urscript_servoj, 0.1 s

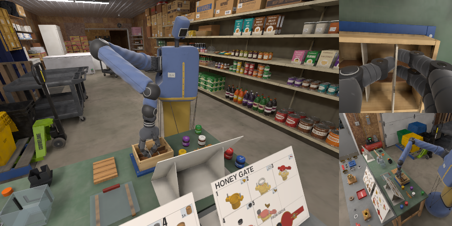R joints 111 26 -126 95 -65 13 -139, 831 -179 891, 4 -7 -100, 43 -90 8, 0, tips 0 -10 175, 15 9 177, -15 9 177. Torso joints 657. Base. Camera 1524 -39 1485, -90 -3 -44, -2 100 -2
servoj([1.9394, 0.4531, -2.2000, 1.6592, -1.1348, 0.2228, -2.4327])
rq_move(255)
set_thumb([0.000, -0.010, 0.175])
set_index([0.015, 0.009, 0.177])
set_middle([-0.015, 0.009, 0.177])
set_torso([0.657])
set_base([0.000, 0.000, 0.0000])

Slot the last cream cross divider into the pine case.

servoj([1.9307, 0.4514, -2.2036, 1.6578, -1.1292, 0.2084, -2.4312])
set_thumb([0.000, 0.010, 0.164])
set_index([0.015, -0.007, 0.170])
set_middle([-0.015, -0.007, 0.169])
set_base([0.000, 0.000, -0.0002])
